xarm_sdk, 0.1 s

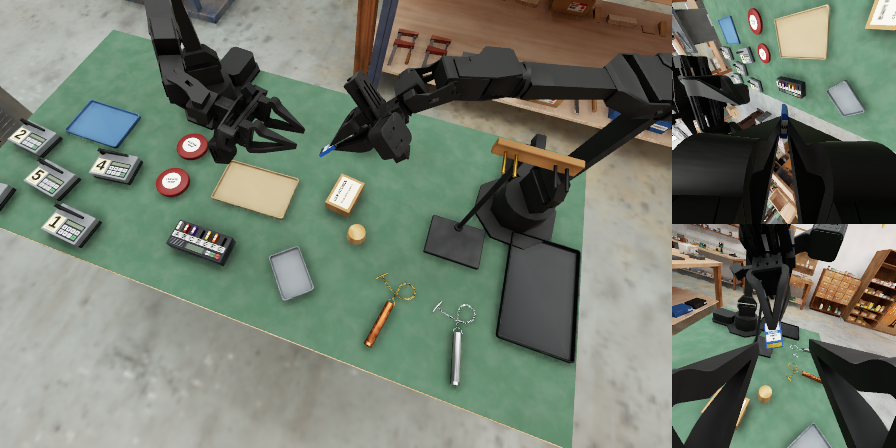R 308 -31 337, -11 96 -25, 93 18 31, 46. L 285 38 327, 38 -67 -64, 15 73 -67, 5. Camera 603 176 779, -37 -16 -92, -41 91 1
right.set_servo_cartesian([307.9, -31.0, 337.0, 129.0, -66.8, 149.6])
right.set_gripper_position(586)
left.set_servo_cartesian([285.1, 38.1, 327.0, -133.6, 22.0, -170.2])
left.set_gripper_position(63)

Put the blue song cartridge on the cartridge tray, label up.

right.set_servo_cartesian([306.1, -28.7, 336.4, 127.4, -66.2, 151.1])
right.set_gripper_position(587)
left.set_servo_cartesian([284.8, 38.3, 326.7, -133.6, 21.9, -170.2])
left.set_gripper_position(0)
